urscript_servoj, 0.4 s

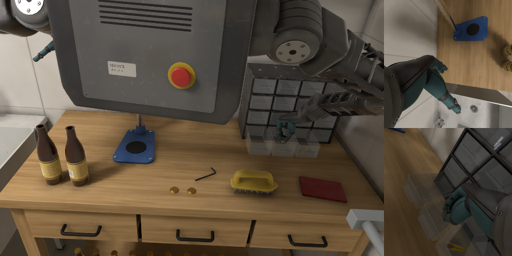R joints 31 63 -63 79 101 -28 -49, 506 -395 971, 1 0 -100, 76 65 0, 9, tips 15 33 124, 24 55 125, 6 60 125, -10 43 56. L joints -25 80 22 116 74 -86 -24, 379 494 1226, -31 49 -82, -63 54 56, 96, tips 15 12 123, 21 -106 124, 4 -106 125, -13 -107 122. Torso joints 623. Base. Camera -546 -141 1620, 84 10 -53, 16 -99 6
servoj([0.5441, 1.0942, -1.1028, 1.3740, 1.7694, -0.4923, -0.8545]) # right
rq_move(231) # right
set_thumb([0.015, 0.033, 0.124]) # right
set_index([0.024, 0.055, 0.125]) # right
set_middle([0.006, 0.060, 0.125]) # right
set_ring([-0.010, 0.043, 0.056]) # right
servoj([-0.4361, 1.3969, 0.3879, 2.0295, 1.2938, -1.4947, -0.4153]) # left
rq_move(0) # left
set_thumb([0.015, 0.012, 0.123]) # left
set_index([0.021, -0.106, 0.124]) # left
set_middle([0.004, -0.106, 0.125]) # left
set_ring([-0.013, -0.107, 0.122]) # left
set_torso([0.623])
set_base([0.000, 0.000, 0.0000])

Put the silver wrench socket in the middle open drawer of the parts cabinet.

servoj([0.5084, 1.0250, -1.0791, 1.2784, 1.8094, -0.4821, -0.9510]) # right
rq_move(255) # right
set_thumb([0.015, 0.046, 0.120]) # right
set_index([0.023, 0.051, 0.124]) # right
set_middle([0.006, 0.052, 0.122]) # right
set_base([0.000, 0.000, 0.0003])
